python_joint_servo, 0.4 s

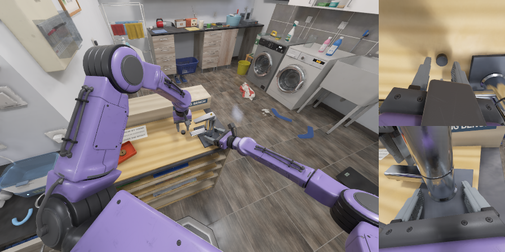R joints 77 21 76 79 -29 -9 112, 580 117 41, 33 86 -39, 93 -35 0, 78. L joints 134 9 2 93 0 -49 52, 537 280 54, 0 0 -100, 58 -82 0, 44. Torso joints 757. Base. Head 26 48. Camera 116 33 612, 60 29 -74, 44 -90 0
right.servo_j([1.343, 0.363, 1.324, 1.385, -0.513, -0.152, 1.954])
right.gripper.move(0.078)
left.servo_j([2.340, 0.161, 0.042, 1.619, 0.006, -0.851, 0.915])
left.gripper.move(0.044)
torso.move(0.757)
base.move(0.000, 0.000, 0.000)
head.move(0.452, 0.838)

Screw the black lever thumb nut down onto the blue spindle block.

right.servo_j([1.348, 0.339, 1.290, 1.352, -0.511, -0.162, 1.966])
left.servo_j([2.266, 0.153, 0.042, 1.589, -0.003, -0.804, 0.903])
torso.move(0.756)
